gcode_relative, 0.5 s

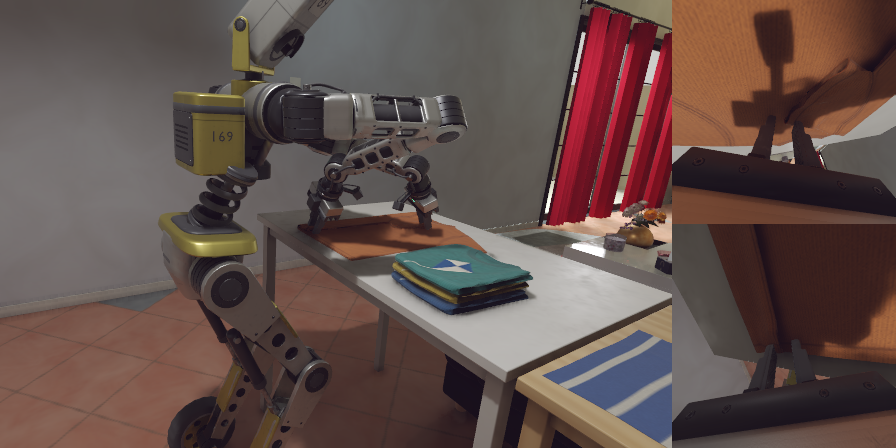R 240 28 789, 2 50 -87, -3 -87 -50, 22. L 575 -77 792, 51 19 -84, 16 94 31, 24. Base. Camera -388 -944 1130, 56 78 -28, 82 -57 6

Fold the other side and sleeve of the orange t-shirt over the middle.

T1 G91 G1 X0.8 Y-35.8 Z0.3 A-8.3 B0.3 C-0.1 S22.4
T2 G91 G1 X-4.8 Y-27.2 Z6.5 A-7.7 B-0.1 C2.4 S24.3
